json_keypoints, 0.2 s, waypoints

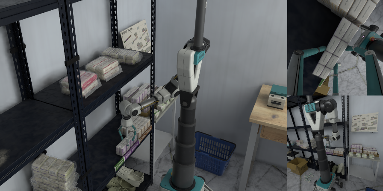R 392 129 733, -1 0 -100, -100 0 1, 67, tips 0 -40 201, 34 21 201, -33 21 201. Base. Camera -550 1659 2117, 41 -77 -49, -88 -47 0
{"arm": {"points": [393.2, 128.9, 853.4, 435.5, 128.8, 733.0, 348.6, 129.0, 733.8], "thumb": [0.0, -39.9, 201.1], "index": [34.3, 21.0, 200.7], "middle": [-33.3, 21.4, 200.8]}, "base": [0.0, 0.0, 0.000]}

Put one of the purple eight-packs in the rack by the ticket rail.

{"arm": {"points": [392.3, 126.7, 847.6, 427.6, 126.7, 727.4, 355.7, 126.9, 727.8], "thumb": [0.0, -15.9, 196.3], "index": [21.6, 3.5, 197.0], "middle": [-20.6, 3.8, 197.0]}, "base": [0.0, 0.2, 0.000]}
